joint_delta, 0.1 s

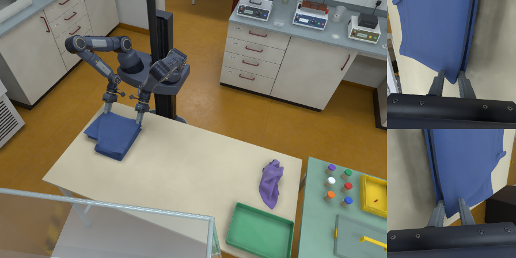R joints 8 60 10 136 -159 63 57, 423 -150 60, 67 0 -74, 74 1 67, 26. L joints -3 65 15 131 -145 66 58, 421 84 59, 67 1 -75, -75 0 -67, 26. Torso joints 592. Base. Camera 1401 760 1410, -61 -19 -77, -35 94 5

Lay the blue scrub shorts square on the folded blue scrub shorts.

R499496501504501501500500 L496496503505506503501500 B500500500
